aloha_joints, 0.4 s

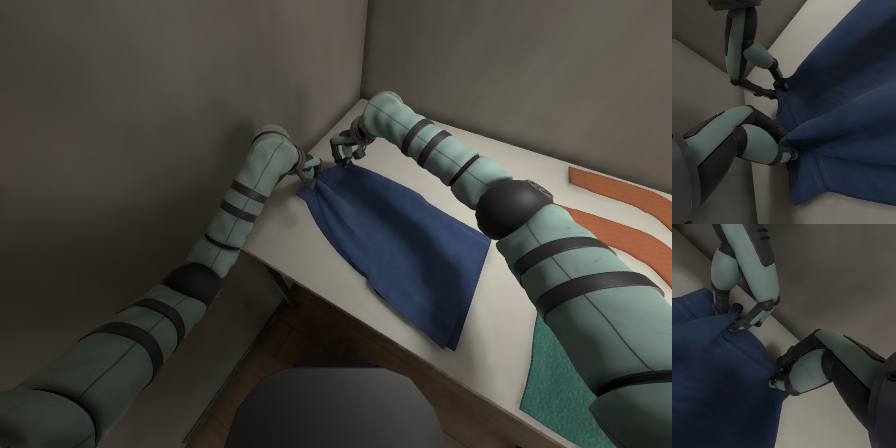R joints 84 25 -50 54 89 -67 6, 697 -15 795, 0 0 -100, 65 76 0, 4, tips 13 27 105, 18 43 106, 3 43 107. L joints 57 14 -15 86 54 -99 35, 636 61 777, 1 0 -100, -88 48 -1, 3, tips 13 -31 106, 18 -48 106, 4 -46 105. Torso joints 140. Base. Head 0 42. Camera 213 0 1233, 54 0 -84, 0 -100 0
[0.996, 0.237, -0.269, 1.502, 0.935, -1.720, 0.609, 0.04, 0.013, -0.031, 0.106, 0.018, -0.048, 0.106, 0.004, -0.046, 0.105, 1.469, 0.445, -0.877, 0.936, 1.560, -1.168, 0.107, 0.05, 0.013, 0.027, 0.105, 0.018, 0.043, 0.106, 0.003, 0.043, 0.107, 0.140, 0.000, 0.000, 0.000, -0.001, 0.732]

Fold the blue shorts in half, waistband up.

[1.006, 0.234, -0.264, 1.515, 0.949, -1.758, 0.631, 0.00, 0.017, -0.066, 0.087, 0.016, -0.026, 0.095, 0.004, -0.035, 0.100, 1.472, 0.461, -0.874, 0.962, 1.566, -1.185, 0.126, 0.00, 0.016, 0.062, 0.088, 0.015, 0.023, 0.094, 0.005, 0.029, 0.099, 0.140, 0.000, 0.000, 0.000, -0.001, 0.732]
